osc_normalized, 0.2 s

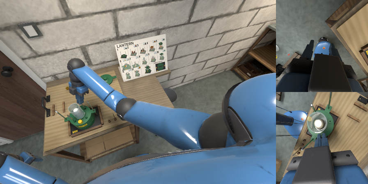R 544 160 200, -23 30 -92, 80 60 0, 4. L 327 462 82, 6 6 -100, 60 -80 -1, 54. Base. Camera 96 -26 815, 52 -20 -83, -36 -93 0

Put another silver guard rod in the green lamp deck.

[0.001, -0.001, -0.003, 0.000, 0.000, 0.000, 0.44, 0.000, 0.000, 0.000, 0.000, 0.000, 0.000, -0.14, 0.000, 0.000, 0.000]
